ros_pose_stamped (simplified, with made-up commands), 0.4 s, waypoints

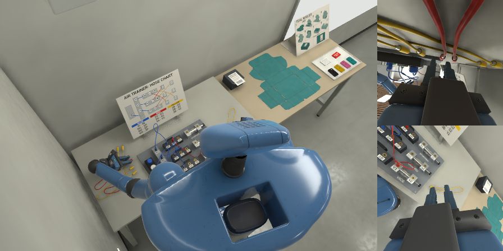R 434 -279 255, 60 30 -74, 79 -37 50, 22. L 516 359 34, 21 -81 -55, 97 25 0, 24. Base. Camera -262 286 1586, 49 -20 -85, -32 -95 4
right_pose: {position: {x: 0.4340, y: -0.2791, z: 0.2550}, orientation: {x: 0.747, y: 0.558, z: 0.354, w: 0.067}}
right_gripper: {position: 0.0221}
left_pose: {position: {x: 0.5157, y: 0.3593, z: 0.0337}, orientation: {x: 0.541, y: 0.696, z: -0.290, w: 0.373}}
left_gripper: {position: 0.0236}
base: {forward: 0.0000, left: 0.0000, turn_left: 0.000}

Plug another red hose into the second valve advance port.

right_pose: {position: {x: 0.4339, y: -0.2793, z: 0.2550}, orientation: {x: 0.747, y: 0.558, z: 0.355, w: 0.067}}
left_pose: {position: {x: 0.5156, y: 0.3588, z: 0.0189}, orientation: {x: 0.540, y: 0.694, z: -0.292, w: 0.378}}
